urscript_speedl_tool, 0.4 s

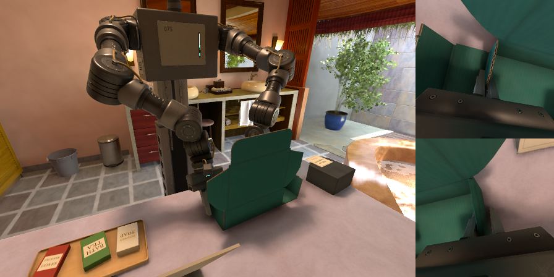R 11 424 444, 22 89 -41, -89 2 -45, 23. L 219 437 540, 20 90 -39, -89 0 -46, 3. Base. Camera 455, 0 39 92, 100 1 0

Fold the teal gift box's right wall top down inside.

speedl(in_tool([-0.019, -0.003, 0.037, 0.00, 0.00, 0.00]), a=5) # right
rq_move(204) # right
speedl(in_tool([0.000, 0.000, 0.000, 0.00, 0.00, 0.00]), a=5) # left
rq_move(246) # left
set_base([0.000, 0.000, 0.000])
